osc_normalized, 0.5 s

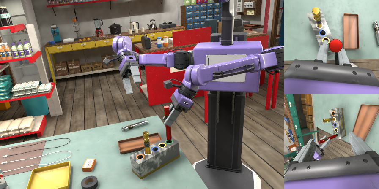R 546 -343 287, 55 41 -73, -42 -62 -66, 94. L 601 -183 170, 25 -52 -82, -90 -44 0, 24. Camera 1368 60 609, -85 -38 -37, -37 92 -10

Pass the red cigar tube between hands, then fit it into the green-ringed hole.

[0.000, 0.000, 0.000, 0.000, 0.000, 0.000, -1.00, 0.004, -0.001, -0.217, 0.000, 0.000, 0.000, 1.00]
